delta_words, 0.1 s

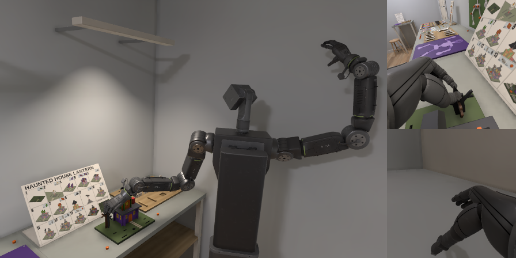R 622 -142 1183, -16 6 99, -45 -89 -2, 81, tips 13 -10 103, 18 89 104, 3 90 105, -11 90 102, -24 88 86. L -412 706 1140, -49 85 20, 49 9 86, 2, tips 13 -28 104, 14 -48 105, 6 -37 56, -8 -35 50, -18 -34 45. Base. Camera 818, 1 21 98, 100 -6 0

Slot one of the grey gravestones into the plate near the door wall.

R right 0i500500500m500500500r500500500l500500500 L up 9 open 2t500501500i499496500m500500502r500500502l500500501 B500500500
